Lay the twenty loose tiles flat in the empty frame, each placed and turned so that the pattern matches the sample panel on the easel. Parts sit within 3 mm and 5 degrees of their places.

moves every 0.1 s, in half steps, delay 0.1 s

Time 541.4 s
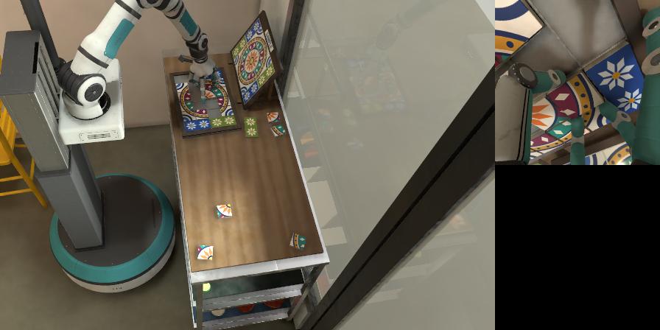C557 R489876596516599505595483525059t500464647i599468639m522531647r478531647l394466635e440729552

R498498498t500496500m501502500r499502500
Rt500496500m500500499
hold
R498496498m500499500
R500486498
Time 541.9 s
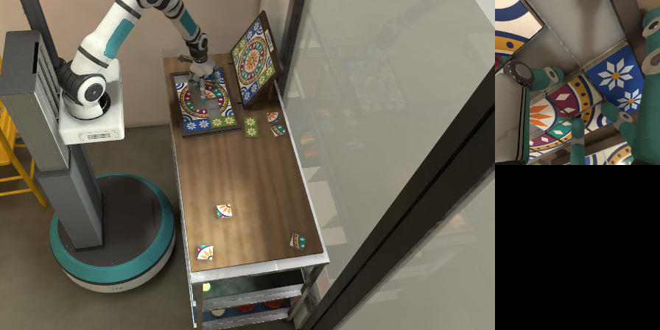C557 R488876596516599505595483525063t500460647i599468639m522532646r477532647l394466635e440728552

R502474496i502499498l499500499
R511468481498496500500t500501500i508498495l496499497
R523468464498490502500i509497493m501500500r499500500l495498495
R544470441498484502500i509497493l495498495
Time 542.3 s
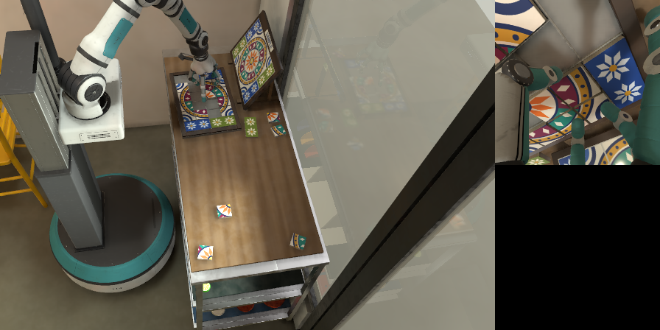C557 R489872595516599504595483526064t500459647i602467638m523532646r477532647l393466635e439726550

R562476419498478504500m501501500
R577482404498474506500i505498495l497499498
R583488398498472506500i503499498
R584492394496472504500i504499496
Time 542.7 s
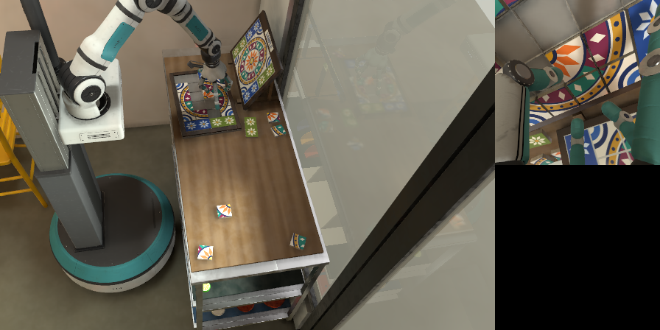C557 R502867579512599505591486540064t500460647i608465633m524532646r476532647l388464630e445723539

R585492396496476504500
R587494401496482504500i503499497
R590496409496486502500
R587500423496492502500
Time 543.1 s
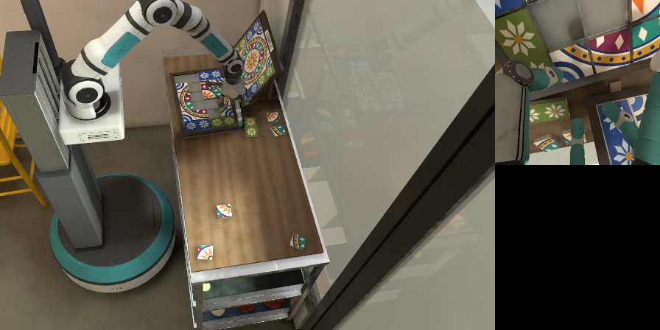C557 R523866555507600505582491557065t500460647i612464630m524532646r476532647l387463629e457728525

R582502436
R588506441498502502500
R600506445496508504500
R602510463496516504500
